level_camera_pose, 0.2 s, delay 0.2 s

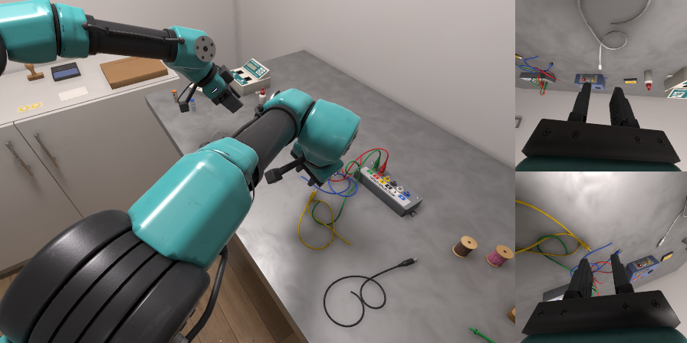R 116 470 458, -1 92 40, -60 -32 73, 32. L -66 436 695, 59 80 14, -22 -1 98, 32. Camera 567, 0 72 70, 100 0 0
R529617364499592540440468573032 L484609424559580514478499598032

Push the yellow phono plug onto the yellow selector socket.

R531626364505597525421488560032
